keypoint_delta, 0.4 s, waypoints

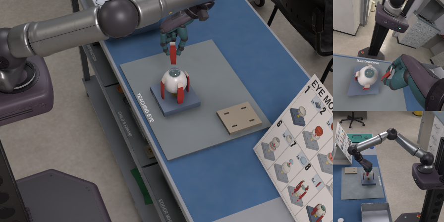R 13 1133 1255, 1 98 -18, -100 1 2, 7, tips 15 31 124, 15 62 126, 6 45 63, -10 42 56, -22 42 51. Base. Camera 1295, 0 75 67, 100 1 0

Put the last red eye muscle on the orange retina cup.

R477557496507499509524498493t501515496i502486495m500500500r500500501l501500500
